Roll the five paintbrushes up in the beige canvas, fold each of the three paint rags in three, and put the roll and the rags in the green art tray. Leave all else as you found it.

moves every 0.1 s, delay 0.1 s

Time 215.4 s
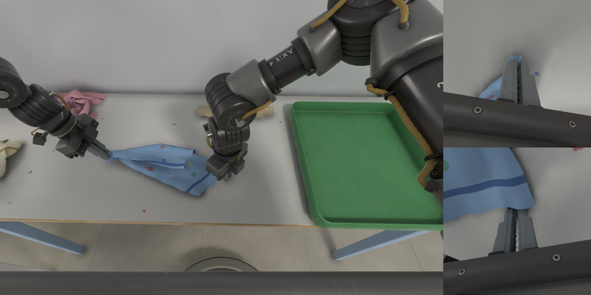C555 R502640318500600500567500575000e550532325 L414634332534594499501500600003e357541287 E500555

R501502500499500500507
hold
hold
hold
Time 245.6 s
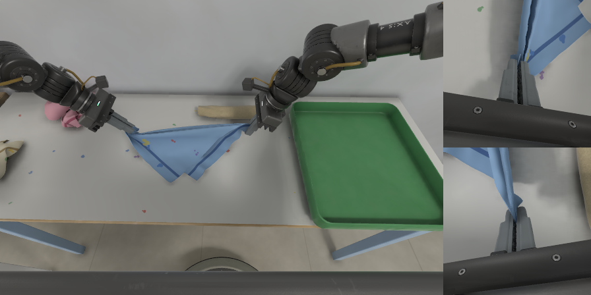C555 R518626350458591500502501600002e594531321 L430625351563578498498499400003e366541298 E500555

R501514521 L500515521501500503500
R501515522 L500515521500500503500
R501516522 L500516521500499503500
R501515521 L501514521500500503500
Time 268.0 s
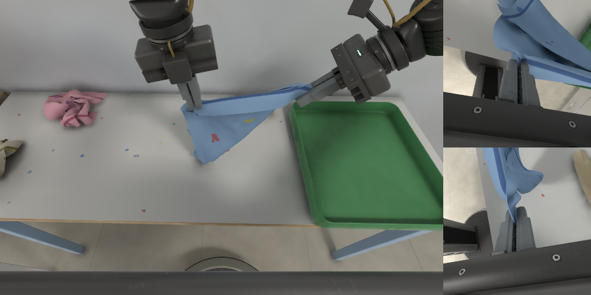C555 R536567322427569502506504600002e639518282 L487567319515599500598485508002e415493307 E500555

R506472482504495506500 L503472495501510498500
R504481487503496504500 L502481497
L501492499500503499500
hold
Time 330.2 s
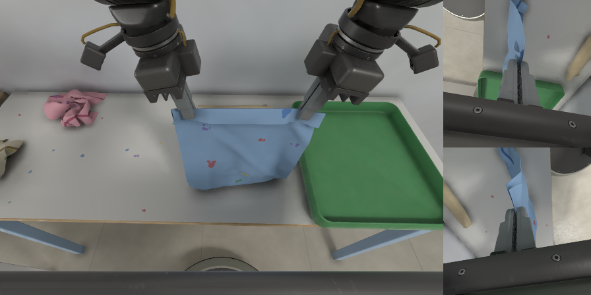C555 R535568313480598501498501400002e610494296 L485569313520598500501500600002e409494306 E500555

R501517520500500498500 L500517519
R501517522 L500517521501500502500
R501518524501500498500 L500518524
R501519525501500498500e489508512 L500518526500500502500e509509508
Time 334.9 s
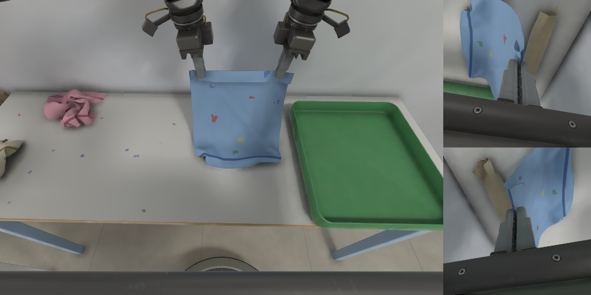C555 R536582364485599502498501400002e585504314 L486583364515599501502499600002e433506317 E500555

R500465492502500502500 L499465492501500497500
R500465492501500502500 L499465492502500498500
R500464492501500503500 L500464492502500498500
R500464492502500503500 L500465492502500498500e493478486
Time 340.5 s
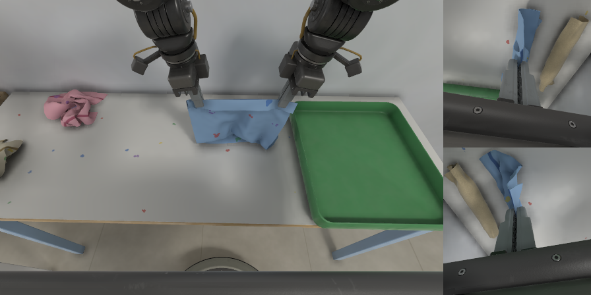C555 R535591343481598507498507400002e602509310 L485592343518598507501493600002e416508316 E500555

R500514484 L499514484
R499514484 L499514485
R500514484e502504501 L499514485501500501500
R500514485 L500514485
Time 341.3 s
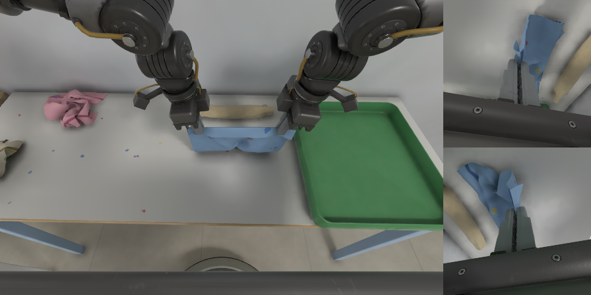C555 R535604330483598509498509400002e604515312 L485604330517598508501492600002e415515319 E500555

R500512482 L500513482e504502501
R500512481 L500512481e504503501
R500512481 L499512481
R499512480 L499512480
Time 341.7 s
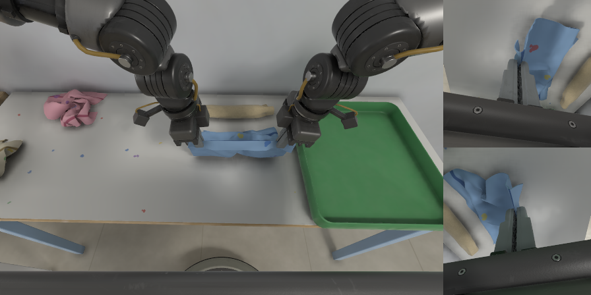C555 R535607323483598509498509400002e603516313 L485608324517598508501492600002e416516319 E500555

R499512481 L499512481
R500513481 L500512481
R500512482 L500512481
R500507488 L500508487
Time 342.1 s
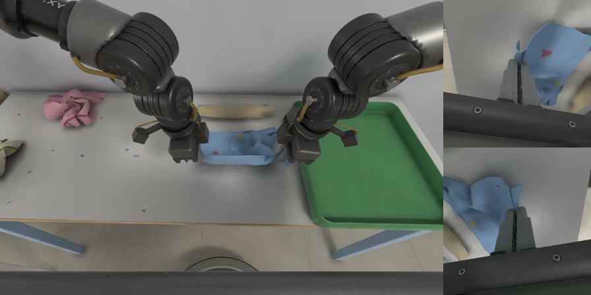C555 R535612316483598509498509400002e603519314 L485613316517598508501492600002e418519321 E500555

R500503494
hold
R500500500
hold
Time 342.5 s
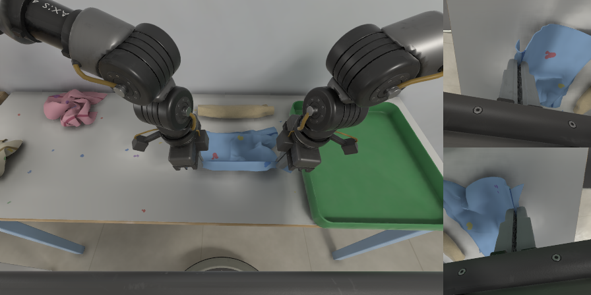C555 R535614314483598509498509400002e602521315 L485614314517598508501492600002e419520321 E500555

hold
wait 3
R500489507e501489496 L500489507
R500479514e504481492 L500479514
R500471519 L500471519
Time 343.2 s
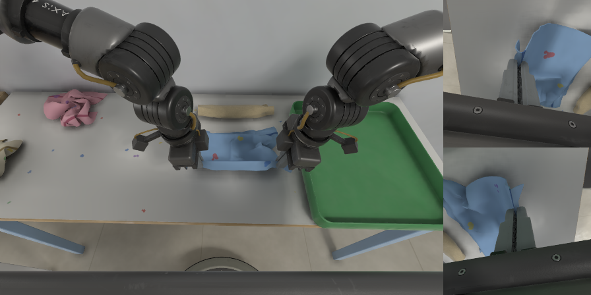C555 R535613314483598509498509400002e602520315 L485613315517598508501492600002e418520321 E500555

R501472519 L500472519
R501472520 L500471520501500500500
R501473520 L500473519
R500473519 L501472519
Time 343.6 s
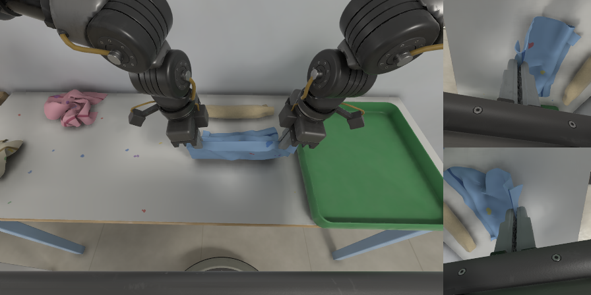C555 R535601323483598509498509400002e604511310 L485601323518598508501491600002e415511317 E500555

R500472519 L501472519
R500473520 L500473520e500483492
R501475521 L500476521e501484492
R501477521 L500477522
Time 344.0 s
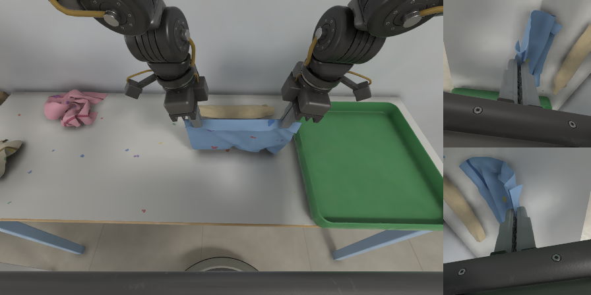C555 R535590331483598509498509400002e604506308 L485590331518598508502491600002e414505314 E500555

R501478521501500501500 L501478522
R500477522 L501477522
R500477522e493487496 L500477521
R500477522 L500477522500500499500
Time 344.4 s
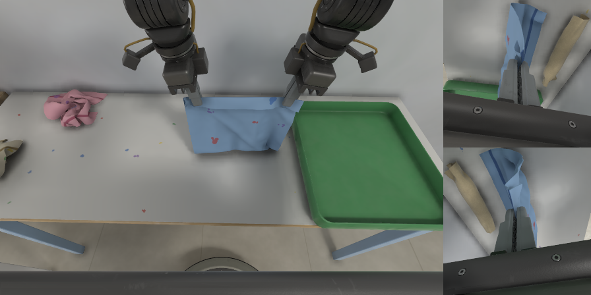C555 R535581339482598509498509400002e603502306 L485581340518598508502491600002e416501312 E500555

R500477522500500500500 L500477522
R501477522 L500477522
R501477521 L501477521
R501478520501500501500 L501478521501500499500
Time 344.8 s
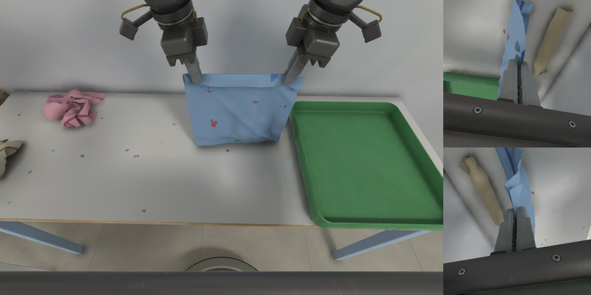C555 R535572348482598509498509400002e599497305 L485573348519598508502492600002e419497311 E500555

R501480519 L500479520
R500481519 L499481519
R500481520500500501500 L500482519
R501481519 L500481519500500499500
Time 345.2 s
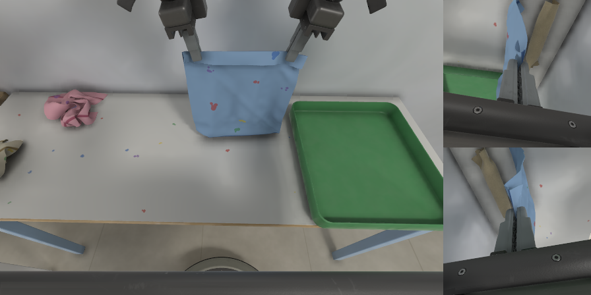C555 R536564355481598509498509400002e594494305 L485565356520598508502491600002e424494310 E500555

R502482519 L500482519
R501488521 L500488521
R501495522 L500495522
R500500516 L500499516
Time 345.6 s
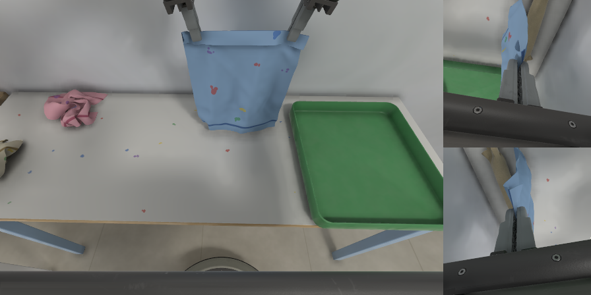C555 R536558363479597509498509400002e587493307 L485559364520598508502491600002e431493310 E500555

R501501508 L500501508
L500500501
hold
R500499499
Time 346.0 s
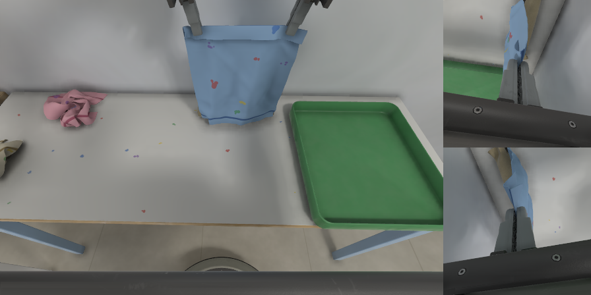C555 R536559366480597509498509400002e585493307 L485559367520598508502491600002e433494310 E500555

hold
hold
hold
hold
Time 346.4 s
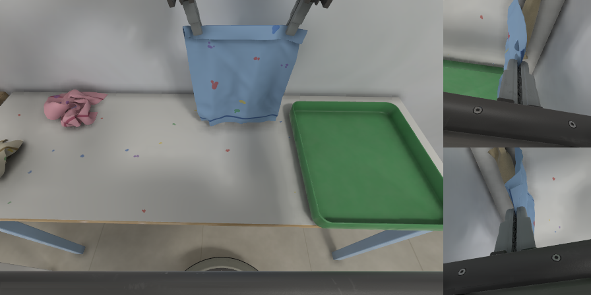C555 R536559366480597509498509400002e585493307 L485559367520598508502491600002e433494310 E500555

hold
hold
hold
hold
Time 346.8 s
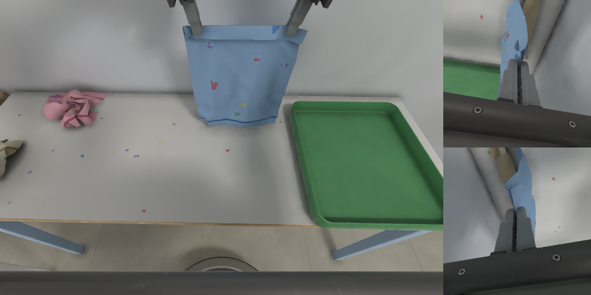C555 R536558366480597509498509400002e585493307 L485559367520598508502491600002e433494310 E500555

hold
hold
hold
hold
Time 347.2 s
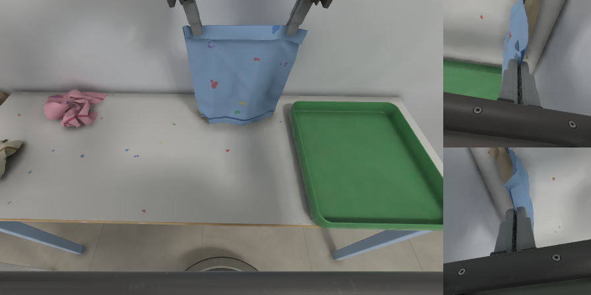C555 R536558366480597509498509400002e585493307 L485559367520598508501491600002e433494310 E500555

hold
hold
hold
hold
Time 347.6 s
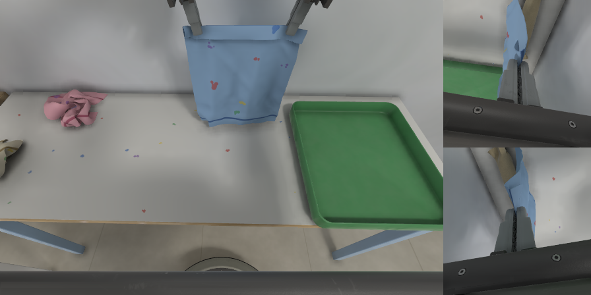C555 R536558366480597509498509400002e585493307 L485559367520598508501491600002e433494310 E500555

hold
hold
hold
hold
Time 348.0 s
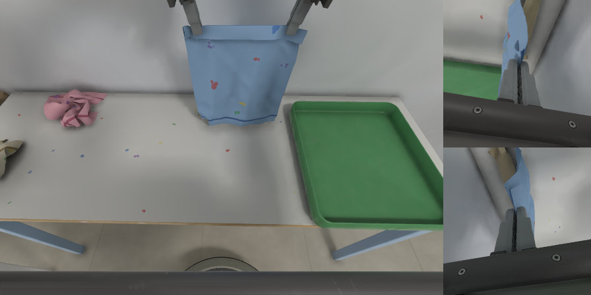C555 R536558366480597509498509400002e585493307 L485559367520598508501491600002e433494310 E500555

hold
hold
hold
hold
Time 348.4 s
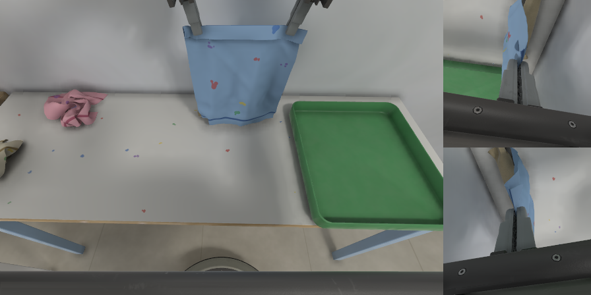C555 R536558366480597509498509400002e585493307 L485559367520598508501491600002e433494310 E500555

hold
hold
hold
hold
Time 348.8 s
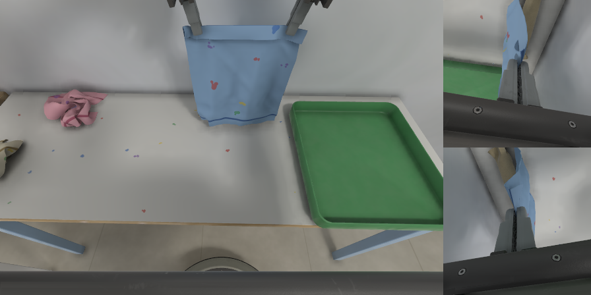C555 R536558366480597509498509400002e585493307 L485559367520598508502491600002e433494310 E500555

hold
hold
hold
hold
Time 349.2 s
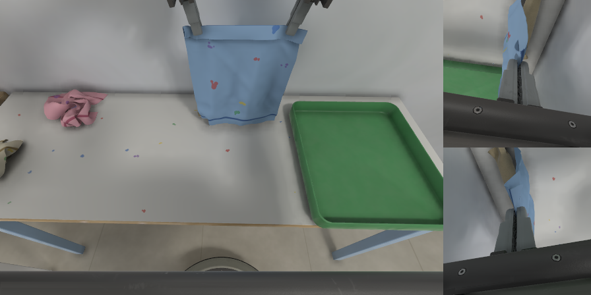C555 R536558366480597509498509400002e585493307 L485559367520598508501491600002e433494310 E500555

hold
hold
hold
hold
hold
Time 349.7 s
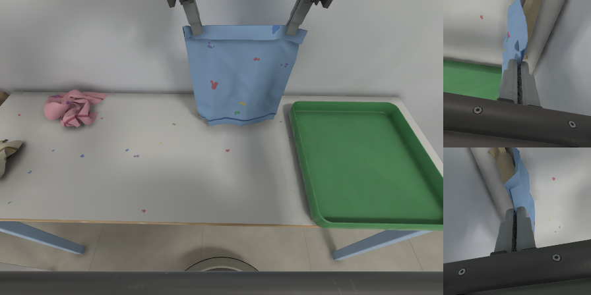C555 R536558366480597509498509400002e585493307 L485559367520598508501491600002e433494310 E500555

hold
hold
hold
R500505498 L500506499
R500511497 L500511497
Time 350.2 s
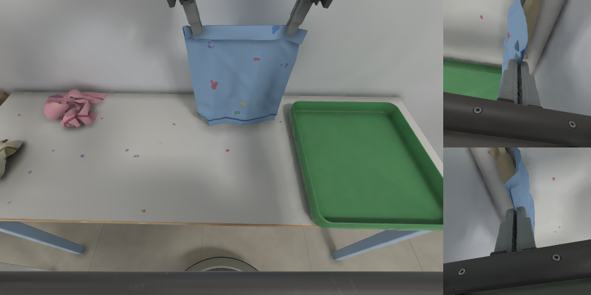C555 R536559366480597509498509400002e586493307 L485559367520598508502491600002e433494310 E500555

R500515497 L499515496
R500514496e508505501 L499514496
R500513491e511504499 L499514491e488503501
R500512486e514504497 L499512486
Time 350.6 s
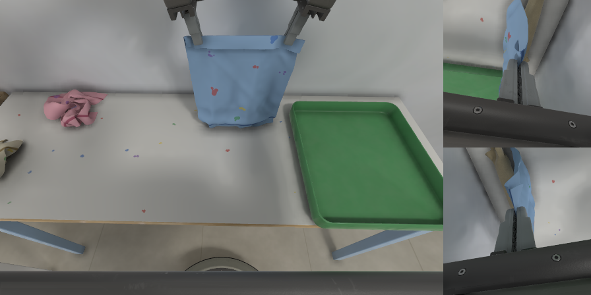C555 R536565364480598509498509400002e589496308 L485565365520598508501491600002e429496311 E500555

R500512483e515505498 L499511482
R500511482 L499511482
R500511483 L500511483
R500510484 L499511484
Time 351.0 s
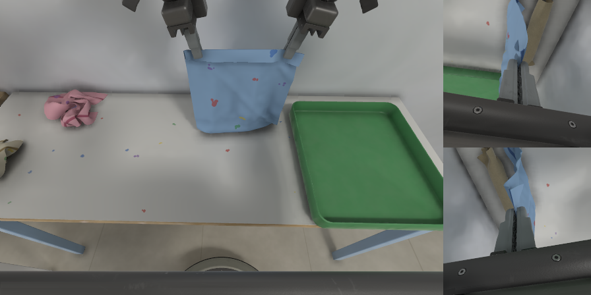C555 R536569359480597510498509400002e593497307 L485569359520598509501491600002e424497312 E500555

R500510484 L500510484
R500509483 L499509483
R500509483 L499509483
R500510483 L499510483
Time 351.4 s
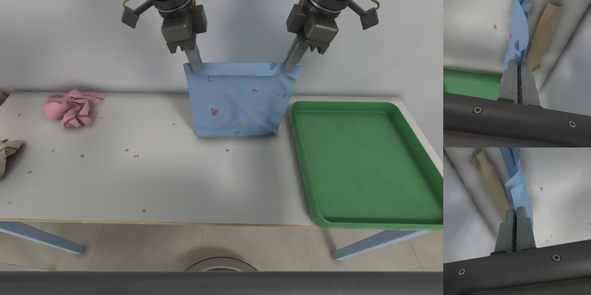C555 R536573351480597510498509400002e599500307 L485573352520598509501491600002e419499312 E500555

R500511483 L499511483
R500512482 L499512483
R500512482 L500512482
R500512482499500499500 L499512482499500501500
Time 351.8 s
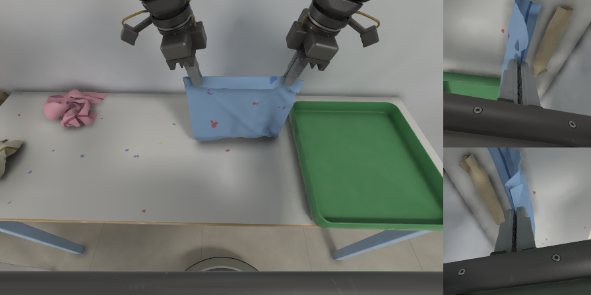C555 R536578345480597509498509400002e603502306 L485578345520598509501491600002e415501313 E500555

R499512482 L499512482
R499513482e504502499 L499513482
R500513482 L499513482
R500512482499500500500 L499512482
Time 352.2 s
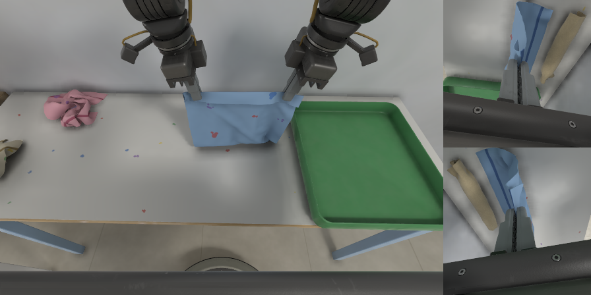C555 R535583338481598509498509400002e604503306 L485583338519598508501492600002e414504313 E500555

R500512482 L500512482499500501500e499502501
R500513482499500499500 L500513482e500502501
R500514482 L500514483
R500514483 L499514482
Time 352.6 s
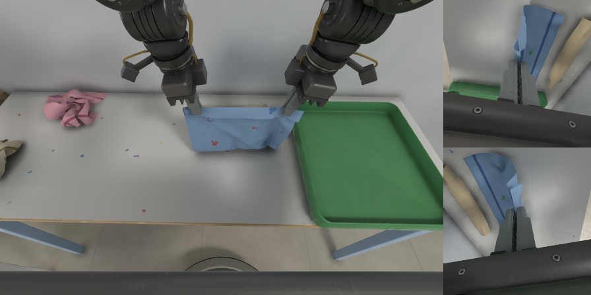C555 R535588331481598508498508400002e605505307 L485588331519598507501493600002e413505314 E500555

R500514483 L499514483499500500500
R500515483499500500500 L499515483499500501500
R500515483499500499500 L499516483
R500515483 L499516483
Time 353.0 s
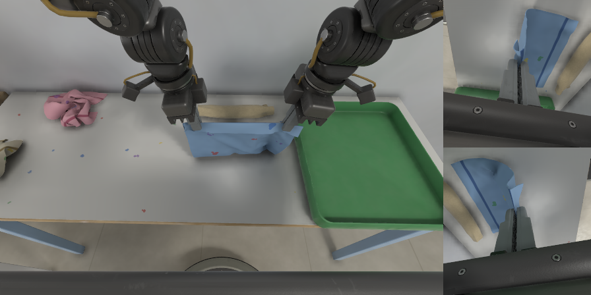C555 R535594324482598507498507400002e606508308 L485594325518598506502493600002e413508316 E500555

R499515483 L499515483
R499515483499500500500 L499515483499500500500
R500515484 L500515483499500501500
R500515484499500499500 L500515484499500501500
